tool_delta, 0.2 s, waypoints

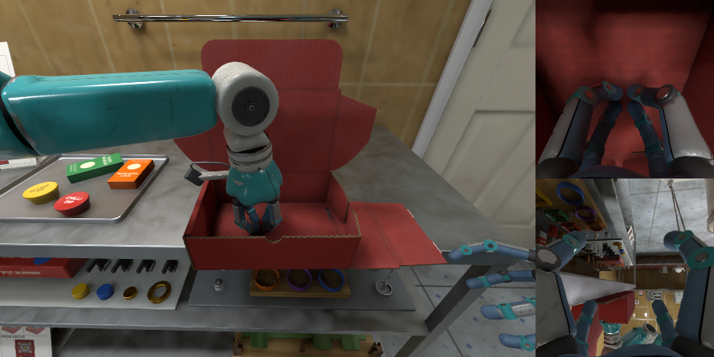R 312 323 172, -75 65 13, -57 -53 -63, 100, tips 0 -57 123, 57 0 123, 0 57 123, -57 0 123. L -13 281 279, 8 100 6, -72 1 69, 13, tips 0 13 123, 12 0 123, 0 -13 123, -13 0 123. Base. Head 0 34. Camera 1057, 0 56 83, 100 0 0

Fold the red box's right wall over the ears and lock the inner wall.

R508492524499499502499t500500500i500500500m500500500r499500500 L506500517501501500518t500507503i527500507m500489504r500500500 B500500500
